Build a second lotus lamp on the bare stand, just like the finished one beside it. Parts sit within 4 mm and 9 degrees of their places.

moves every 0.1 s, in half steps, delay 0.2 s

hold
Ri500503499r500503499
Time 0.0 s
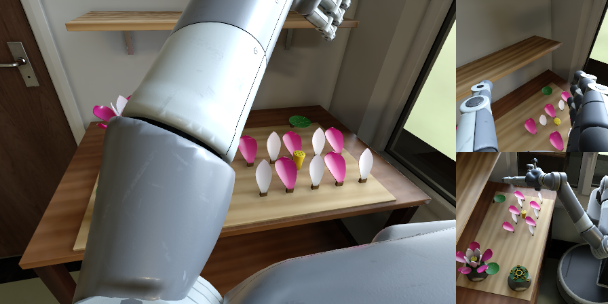C534 R536510401527537589590524463152t500408676i530590678m500590678r470590678e492544265

Ri500513494r500513494
Ri500521490r500521490
Ri500528482r500528482
Ri500521485r500521485
Ri500512490r500512490
hold
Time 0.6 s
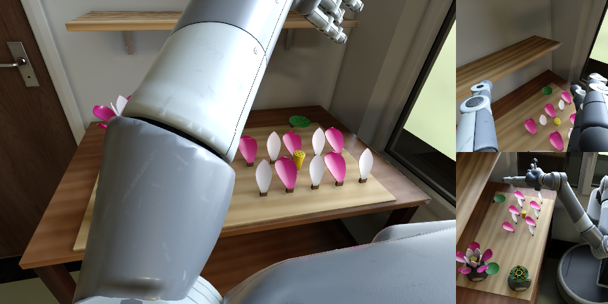C534 R536510401527537589590524463152t500407676i530615665m500590678r470615665e492544265

Ri500508494r500508494
Ri500507494r500507494
R502500501i500505496r500505496
R505502502500502500500i500503497r500503497
R515506505498504499500
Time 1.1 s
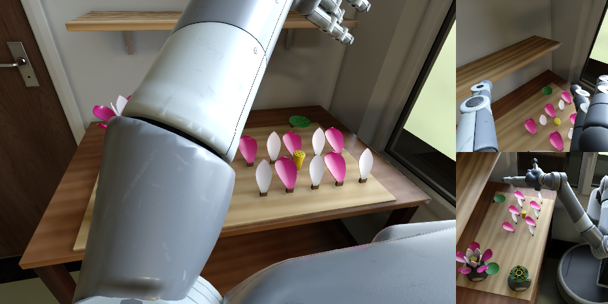C534 R536510401527537589590524463152t500407676i530624658m500590678r470624658e492544265

R525510509496506500500e496484505
R534514513494510499500i500504497r500504497e494478508
R542518514493512497500e494476513
R548520515492514499500i500503497r500503497e494472515
R556524516492516499500e495468522
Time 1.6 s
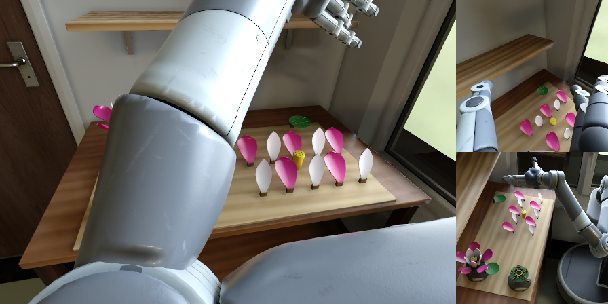C534 R545514404535541584586521454152t500407676i530624657m500590678r470624657e491540267

R563528517488516497500e494464528
R567534516486518496500e495458531
R572536514486518496500e494456533
R573538513486518496500e498454534
R574542511485518495500e501448538
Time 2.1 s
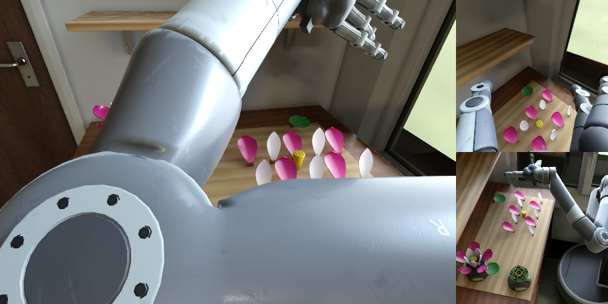C534 R564523407549549572578512439152t500407676i530625657m500590678r470625657e489529275

R572544510483518495500e503444538
R570546509483516495500e506440540
R567548507483514495500e510438542
R563548506482512496500e514436543
R557548505482508496500e518434543
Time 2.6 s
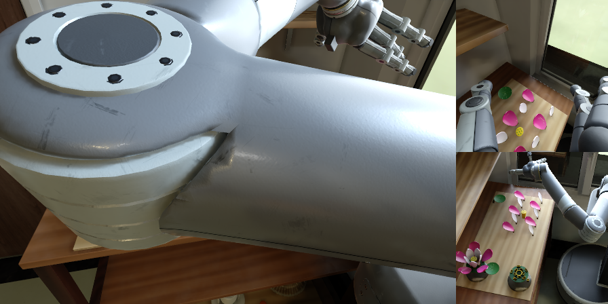C534 R582534409560556557569499428152t500407676i530625657m500590678r470625657e491513286

R550548507482506496500e522436545
R542548510482504496500e525436544
R535548511484500497500e530434542
R527544514486496498500e534432537
R519542517487494501500e537434536
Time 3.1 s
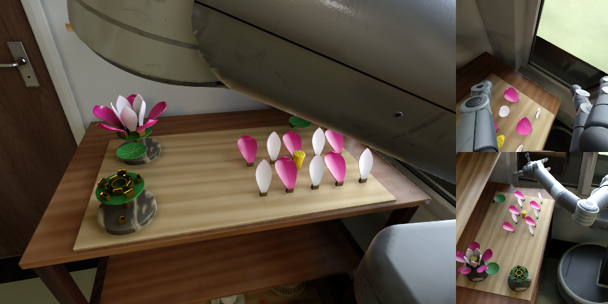C534 R595549412565563543566483427152t500407676i530625657m500590678r470625657e497495298

R509540519488492503500e541436536
R501536522491490505500e544436530
R493530525493486506500e547436527
R486526527495484507500e549440524
R478522530497484507500e550442520
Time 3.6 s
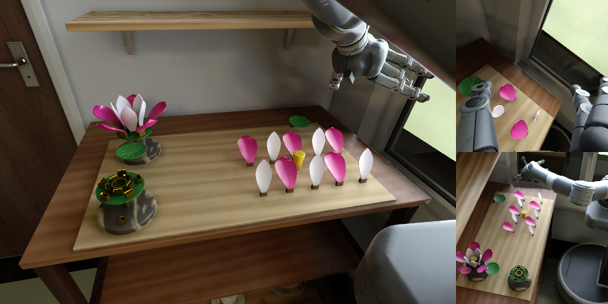C534 R596559417560568542572478434152t500407676i530625657m500590678r470625657e509478308

R473516532499484508500e551444518
R468508532502484510500e550448515
R467504531504484511500e550452511
R462500531504484511500e551456509
R460494531505484509500e548460506
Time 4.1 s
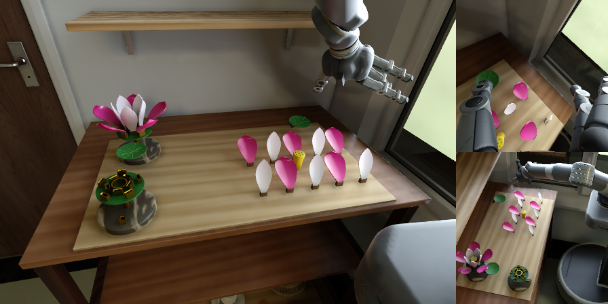C534 R588563426547572550583484446152t500407676i530625657m500590678r470625657e522464313

R463488530505484509500
R463486525507484510500
R465484524507486510500e539470500
R467484520507488510500e539472502
R472484518506490507500e532478501
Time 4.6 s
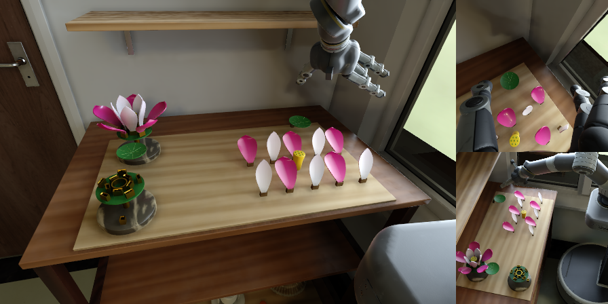C534 R577559435532573561591494459152t500407676i530625657m500590678r470625657e533455313

R476486516504492506500
R481486513505492504500
R485490509505494504500
R491492505
R495496502
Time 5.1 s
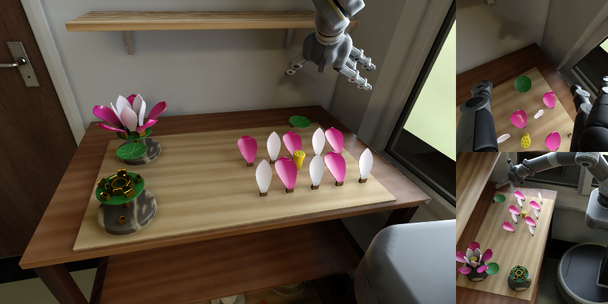C534 R571556439525571566594500465152t500407676i530625657m500590678r470625657e539451313

hold
hold
hold
R495514496493496501500t500507500m500493500
R488530488486490502500t500512500m500488500
R483550475475486502500t500511500m500489500
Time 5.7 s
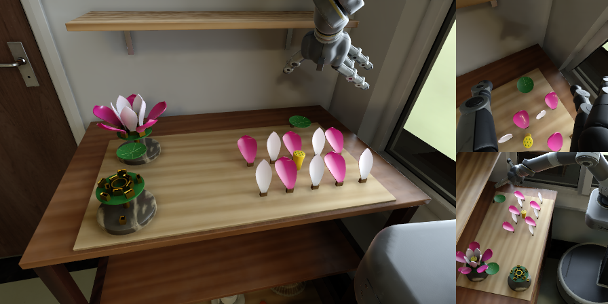C534 R570556439524572565594500465152t500408676i530625657m500590678r470625657e540450314

R475564456465484504500t500510499m500490499
R471564432455482508500t500508499m500489499
R470558415449480511500t500507500m500489500
R474556405449480511500t500506500m500488500
R476560406454482510500t500507500m500487500
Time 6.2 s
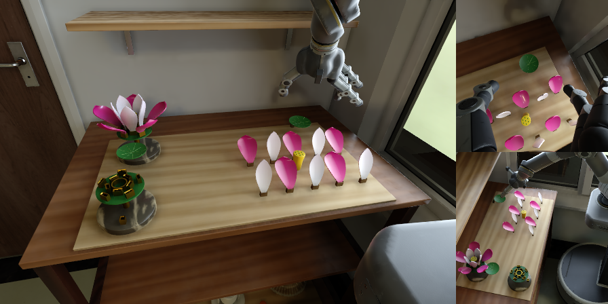C534 R563573423511591539598495482122t500424676i530625657m500570678r470625657e555446321

R478568425466488509500t500507500m500488500
R483574449478492506500t500508500m500488500
R487562470488494503500t500508499m500488500
R494542484t500509500m500488500
R499518493t500509500m500488500
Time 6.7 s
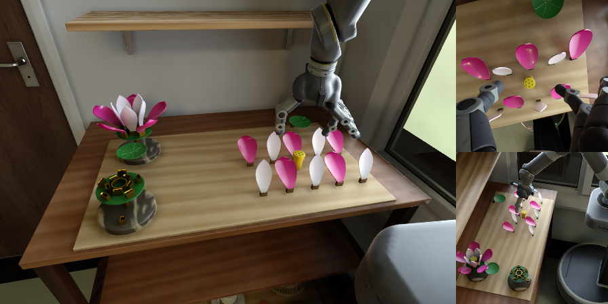C534 R558590406503599514600498493099t500432676i530625657m500554678r470625657e559450329

R499504497499500502500t500510500m500488500
R500500500t500510500m500495500
Rt500510500m500495500
Rt500510500
Rt500511500
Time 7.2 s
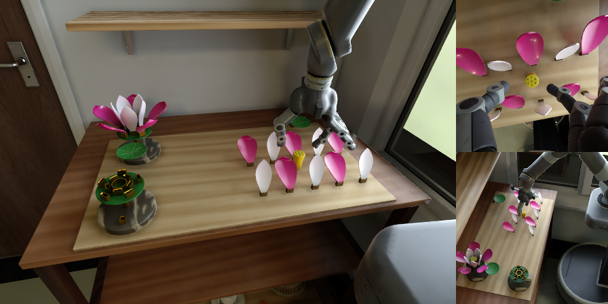C534 R557594405502599513600499494071t500445676i530625657m500539678r470625657e559451331

Rt500512500
Rt500501499i500499501m500496499r500499501
Rt500503499i500495505m500491498r500495505
R500504500t500501500i500500501m500499500r500500501
R500516500t500506500i500499501m500496500r500499501
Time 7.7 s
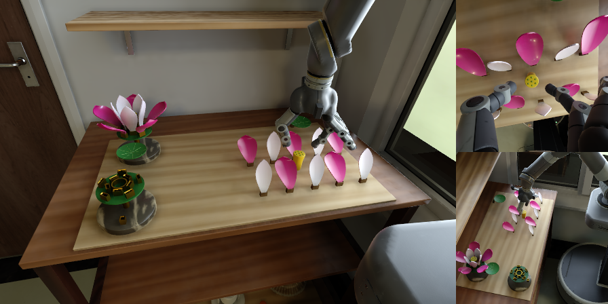C534 R557594405502599513600499494056t500456676i530625657m500536678r470625657e559451331

R500530500t500504500i500502498m500505501r500502498
R499540502t500503500
R499542502i500503497r500503497
R500536500500502500500
R500524500
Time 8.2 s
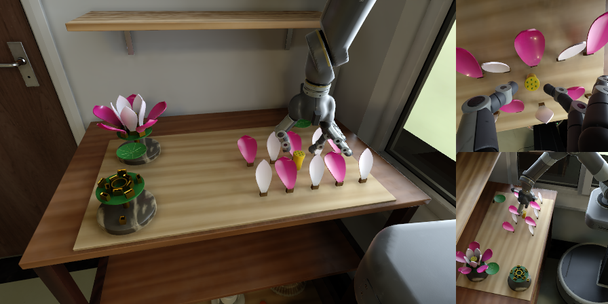C534 R557602405502599513600498494052t500460676i530622659m500536678r470622659e557455336

R500510500i500504496r500504496
hold
hold
Rt500505500i500503498m500495500r500503498
hold
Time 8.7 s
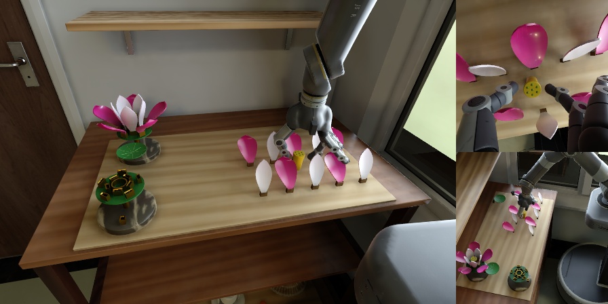C534 R557605405502599513600499493053t500461676i530622659m500536678r470622659e557457338

hold
Rt500505500m500496500
Rt500505500m500496500
Rt500505500m500496500
Rt500505500m500496500
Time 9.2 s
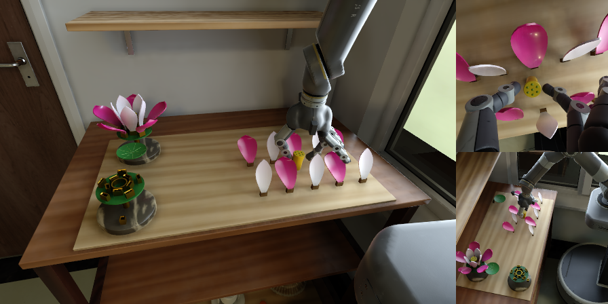C534 R557605405502599513600499493040t500467676i530624657m500530678r470624657e557457338

Rt500505500m500496500
Rt500505500m500496500
Rt500505500m500496500
Rt500501499m500498499
Rt500504499i500496504m500492498r500496504
Rt500507498i500493506m500487496r500493506
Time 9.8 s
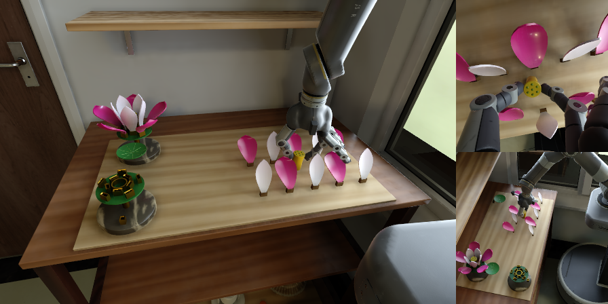C534 R557605405502599513600499493030t500473676i530625657m500526678r470625657e557457338

Rt500508498i500493506m500487496r500493506
R500496500t500509497i500492506m500487496r500492506e507496499
R500484500i500492506r500492506
R498466499i500492506r500492506
R489442495500498500500t500508498i500492505r500492505
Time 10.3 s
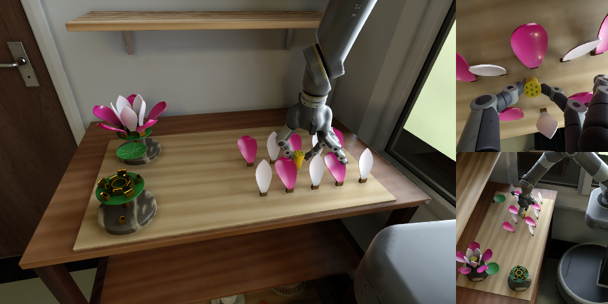C534 R557604405502599513600499493028t500473675i530615665m500525678r470615665e558456337

R474426489500494500500i500492505r500492505
R446420478500488500500i500492505r500492505
R420424467501482498500i500492505r500492505
R403436462499478497500i500493504r500493504
R394448458498476499500
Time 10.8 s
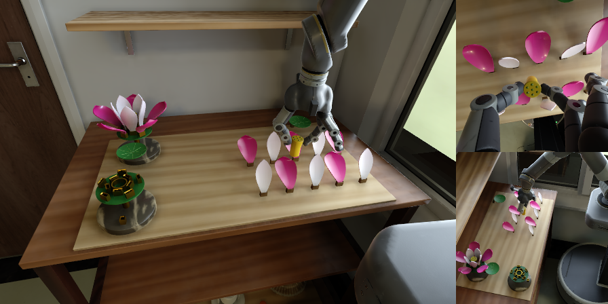C534 R546585400501599514600499502028t500473676i530603672m500525678r470603672e557446322

R390460456497476501500
R389468455500476500500
R387476455500476500500i500498501r500498501
R385480454499474502500
R385486454499474502500
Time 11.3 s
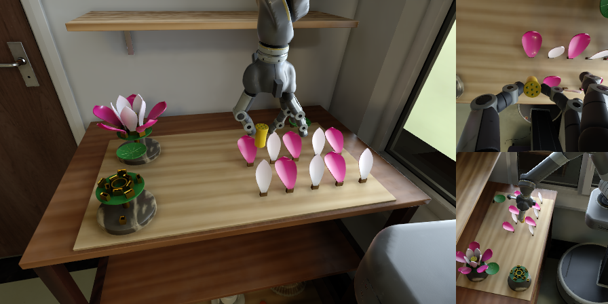C534 R519575389499599514597498522028t500473676i530599675m500525678r470599675e553443311

R385490454500474500500
R385494454500474500500
R385498454499474502500
R385500454499476502500
R385504454500476500500
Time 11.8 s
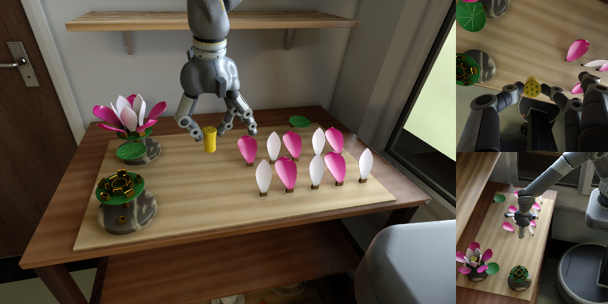C534 R483572375496599513588498548028t500473676i530598675m500525678r470598675e543447308

R384510451500478500500
R389514454499480502500
R401516461499484502500
R418516468499490502500
R441514476499494502500
